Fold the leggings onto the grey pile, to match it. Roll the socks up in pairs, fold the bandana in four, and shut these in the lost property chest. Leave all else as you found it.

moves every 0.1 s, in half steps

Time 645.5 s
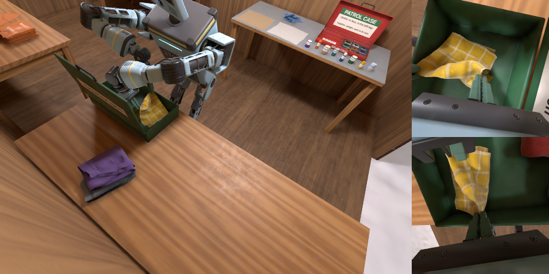C554 R436710477516595473422528555004e363629522 L422713450536593492447514416002e475639440

R490510507 L485502508
hold
R500500500 L500500500
hold
R500498500 L500498500
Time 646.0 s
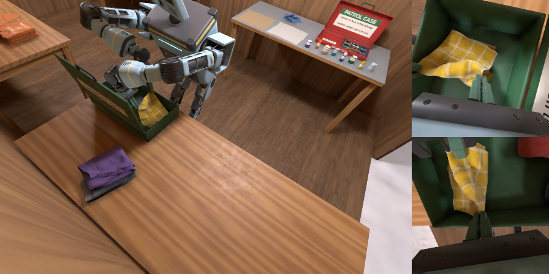C554 R436711478515595474422528555004e363630523 L421714450536593492447514416002e473640442

R505490494 L506488497e507482498
R512480490 L510478493e511480494
R517474488 L514472488e514480491
R517474488 L514474488
R517476488 L514474488
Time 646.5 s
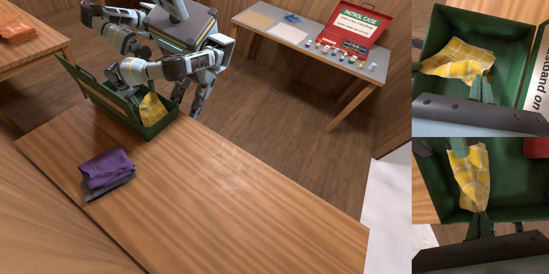C554 R439705476515595474422528555004e365627521 L423708448536593492447513416002e476636440

R517478488501500499500 L515476490
R518478487e514484491 L517476488503500500500
R518480487e514484491 L515476487
R518480487499500499500e514490491 L515478487
R519482488e511492491 L517482488
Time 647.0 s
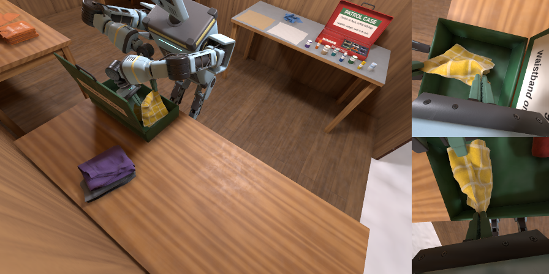C554 R444700472516595474422529555004e369624519 L428702445536593493447514416002e481632437

R518482487e515490490 L518482487
R518484487 L519484488
R519486488500498500500 L519486488
R518486487 L519486485
R518486487500500500500 L519488485
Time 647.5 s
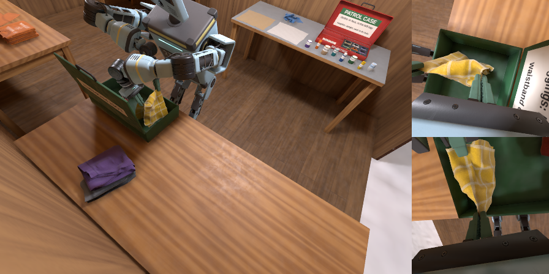C554 R449696469517595474421529555004e373622516 L433698441536593493447514416002e486629434

R518486487 L522488485
R519488485 L522488485
R521490487501500501500 L524488484
R521490487 L524490484
R519488485 L524490484
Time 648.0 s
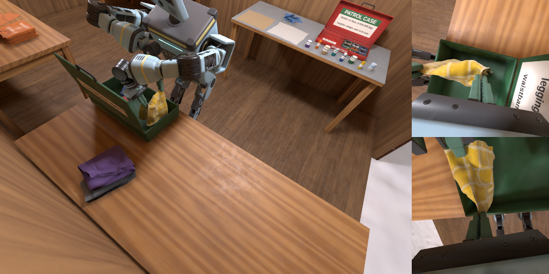C554 R454693465516595474421528555004e378621512 L439695437536593493447514416002e493626432

R519490485 L524492484
R521492487e522492488 L525492482
R522492485 L526494484
R519492485 L525496485
R511496491 L515498490
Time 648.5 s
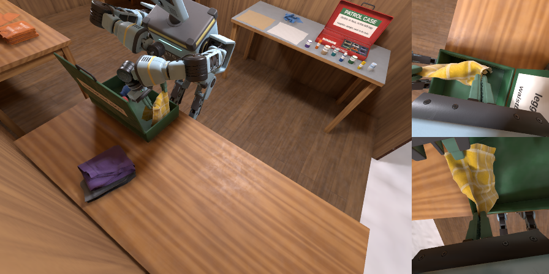C554 R460690461516595474421528555004e383620509 L446693433536593493447514416002e500625429

hold
R500500500
hold
hold
R500500500501500501500
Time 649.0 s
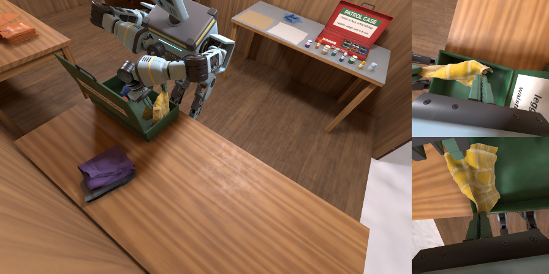C554 R460690461516595474421528555004e384620508 L446693433536593493447514416002e501625429

hold
hold
hold
hold
hold
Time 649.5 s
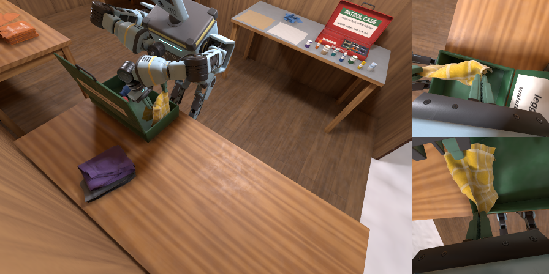C554 R460690461516596475421527555004e384620508 L446693433536593493447514416002e500625429

hold
hold
hold
hold
hold
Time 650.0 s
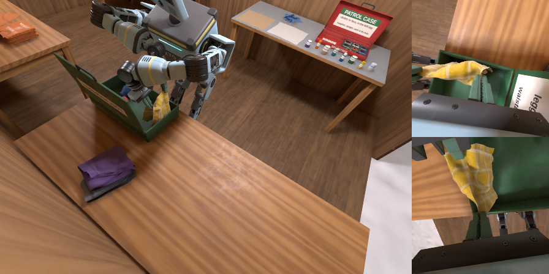C554 R460690461516596475421527555004e384620508 L446693433536593493447514416002e500625429

hold
hold
hold
hold
hold
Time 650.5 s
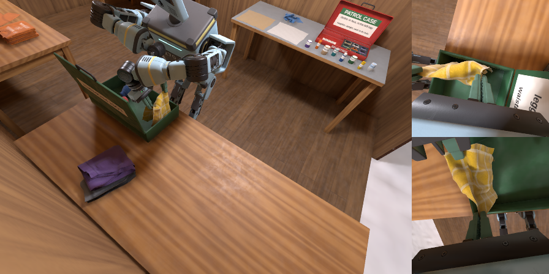C554 R460690461516596475421527555004e384620508 L446693433536593493447514416002e500625429

hold
R500506500 L504510496
R501512499499500501500 L508520494
R501514499 L508524494501498499500
R501512499 L504522496
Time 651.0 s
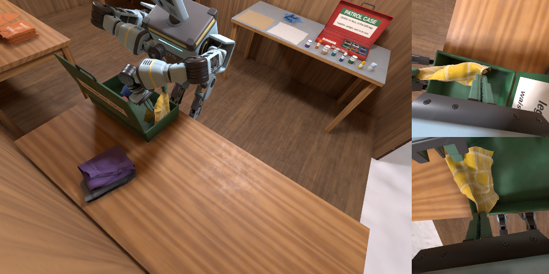C554 R460692461515596474421527555004e385620507 L447697432536593494448515416002e501626428

R500512500 L501522499
R499514501 L500520500
R497514503 L497520500
R496512504 L493520502
R492512506 L488520507
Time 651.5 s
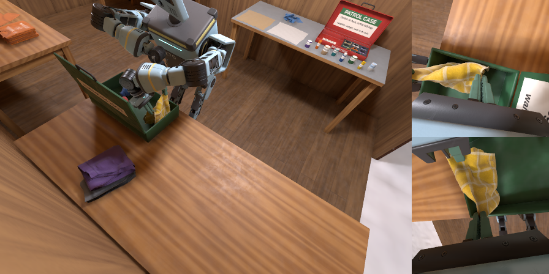C554 R459696462515596474421527555004e384622507 L446702432537593494448515416002e500630427

R488512507 L485518510
R485512510 L483516512
R485512510 L483514512
R485512510 L483512512
R485512510e493496507 L482510513499500501500
